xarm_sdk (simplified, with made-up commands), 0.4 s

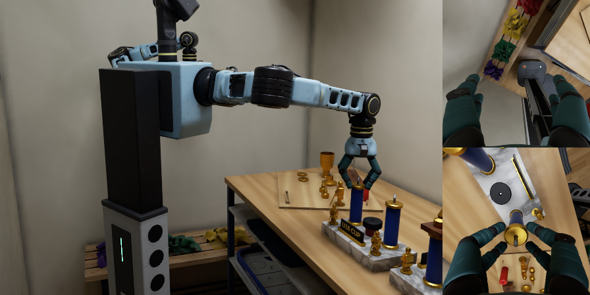R 243 -581 161, 1 0 -100, -53 85 -1, 31, tips 19 -24 131, 19 24 130, -19 24 130, -19 -24 130. L 368 241 343, 0 0 -100, 0 -100 0, 112, tips 19 66 131, 19 -66 131, -19 -66 131, -19 66 131. Base. Camera -836 -1069 534, 71 67 -23, 68 -73 -1
right.set_servo_cartesian([242.6, -581.3, 161.0, -179.6, 0.3, -148.3])
right.set_gripper_position(240)
right.move_thumb(18.7, -24.1, 130.6)
right.move_index(18.6, 23.6, 130.5)
right.move_middle(-18.6, 23.6, 130.4)
right.move_ring(-18.6, -23.5, 130.4)
left.set_servo_cartesian([368.4, 240.8, 342.7, -180.0, 0.1, 0.1])
left.set_gripper_position(850)
left.move_thumb(18.6, 66.1, 131.0)
left.move_index(18.6, -66.1, 131.1)
left.move_middle(-18.6, -66.1, 131.1)
left.move_ring(-18.6, 66.1, 131.0)
base.move(0.0, 0.0, 0.0)

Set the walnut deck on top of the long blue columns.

right.set_servo_cartesian([279.8, -570.3, 177.1, -179.6, 0.3, -148.8])
right.set_gripper_position(514)
right.move_thumb(18.7, -42.1, 131.6)
right.move_index(18.6, 41.6, 131.5)
right.move_middle(-18.6, 41.6, 131.4)
right.move_ring(-18.6, -41.5, 131.4)
left.set_servo_cartesian([368.5, 240.8, 342.6, -180.0, 0.1, 0.1])
base.move(0.0, -0.1, 0.0)
